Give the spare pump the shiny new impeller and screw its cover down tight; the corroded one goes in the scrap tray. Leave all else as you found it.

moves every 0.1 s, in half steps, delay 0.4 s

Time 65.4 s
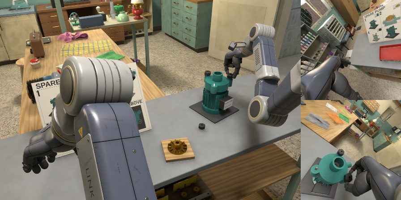C532 R586618489500600500484500599017t514524624i515569625m507544568r490541561l478540554e586611401 L459583326500600500589500455096t515512623i521394624m504394625r487393622l472396602e496578253

R500504500499610499500m500500502r500500502l500500502
R500504500499610499500t500508500i500493500m500499503r500500502l500500503
R499502499500610500500t500502500i500499500
R501500499500586500500t501508499i501494499m500500501r500500499l500500501
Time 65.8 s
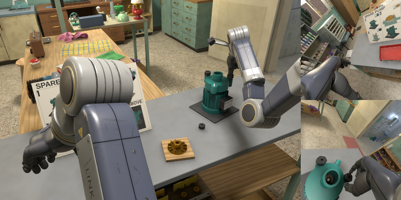C532 R586619490499600500561500579018t515524624i515569625m507544571r490540564l479539556e577606402 L459583326500600500589500455096t515512623i521394624m504394625r487393622l472396602e496578253

R501498499499540499500t501501500i500498500m500500501r499500500l500500501
R500498500499510499500t503508498i501492498m500500499r500500498l500500499
Rt503514496i501487496m500500497r500500497l501500497
Rt503516495i502485495
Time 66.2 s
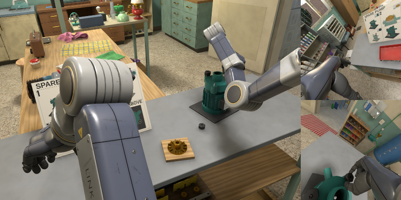C532 R586620490500600501599500511012t513528624i515567625m507543573r490540566l479539559e568594414 L459583326500600500589500455096t515512623i521394624m504394625r487393622l472396602e496578253

R503498500500476500500t503514497i502487497m500500497r500500497
R503498500499436501500t502508498i501493498m500500497r500500497l501501498
R501500499500408500500t502507499i501494499m500500497l500501498
R501500499500396500500t502509498i501492498m500500497r500500497l500500498
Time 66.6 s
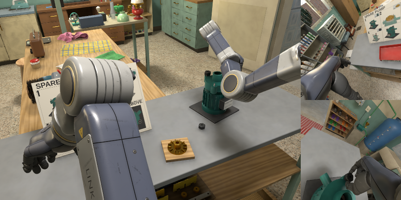C532 R585620490501600500600499501010t513529624i515565625m507544572r490540563l479539557e568592415 L459583326500600500589500455096t515512623i521394624m504394625r487393622l472396602e496578253

R501500499500392500500t502511497i502490497m500500497r500500497l500500498
R500500500500392500500t501513497i502488497m500500497l500501498
R500500500500394500500t501514496i502486496m500500497r500501498l500501498
R501500499500394500500t501516495i502484495
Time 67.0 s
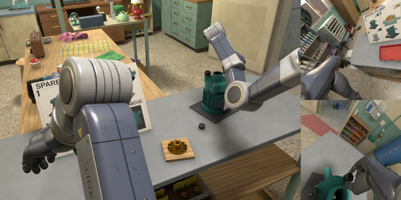C532 R586620490500600500587500549010t514529624i515565625m507544568r490540560l479540554e574604405 L459583326500600500589499455096t515512623i521394624m504394625r487393622l472396602e496578253

R501500499501394501500m500501498l500501499
R503500500501394501500r499501499l500501499
R503496500500416500500
R501492499500458500500
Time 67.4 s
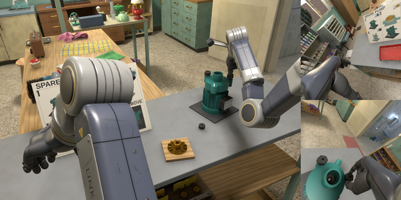C532 R585620490501600499525500597010t514529624i515565625m507544564r490541558l479541552e584610399 L459583326500600500589500455096t515512623i521394624m504394625r487393622l472396602e496578253

R500490497r500502499
R500486497t501513496i502487496
R501484499t500507498i501492498
R501486499t500505499i501494499
